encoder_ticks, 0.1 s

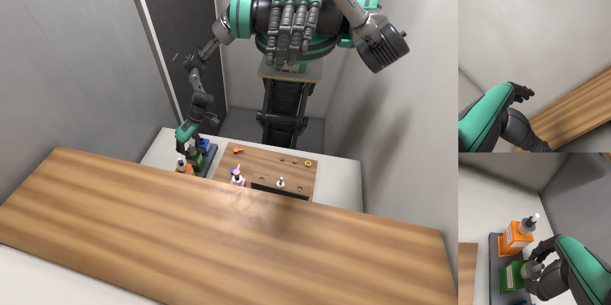R joints 19 46 -24 111 16 -89 68, 481 -320 142, 0 1 -100, 78 -62 -1, 29, tips 14 24 124, 24 68 125, 7 68 125, -10 42 57, -22 42 51. L joints 96 8 -48 83 25 -97 46, 581 2 625, 50 0 -87, -87 0 -50, 96, tips 15 12 123, 21 -106 124, 4 -106 125, -13 -107 122, -28 -104 102. Torso joints 354. Base. Camera 980 46 855, -57 -23 -78, -28 96 -8
2259,2577,1772,3314,2234,1036,2817,29,14,24,124,24,68,125,7,68,125,-10,42,57,-22,42,51,3141,2144,1504,2996,2338,950,2568,96,15,12,123,21,-106,124,4,-106,125,-13,-107,122,-28,-104,102,354,0,0,2048

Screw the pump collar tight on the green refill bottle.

2291,2523,1755,3287,2169,939,2902,27,14,25,124,24,69,125,7,69,125,-10,41,57,-22,42,52,3142,2143,1504,2995,2337,949,2569,96,15,12,123,21,-106,124,4,-106,125,-13,-107,122,-28,-104,102,354,0,0,2048
